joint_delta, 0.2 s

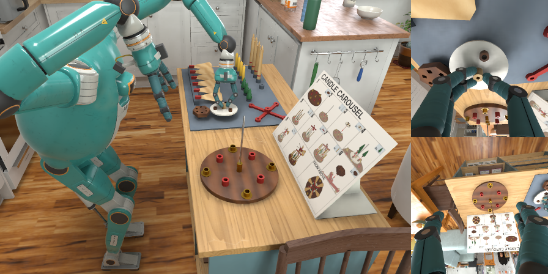R joints 97 127 -38 124 122 -93 -57, 334 -387 338, 34 0 -94, 0 100 0, 126, tips 0 -75 146, 12 74 147, -12 74 147. L joints 137 40 -135 86 -25 41 21, 540 50 62, -3 -29 -96, 99 -14 1, 8, tips 0 13 145, 12 -13 147, -12 -11 147. Torso joints 425. Base. Camera 376 -1073 728, 6 80 -60, 100 -7 1

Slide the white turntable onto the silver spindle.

R499500497501499502500500 L537538531540446521614492t500495498i500503499m500504499 T501 B500500500
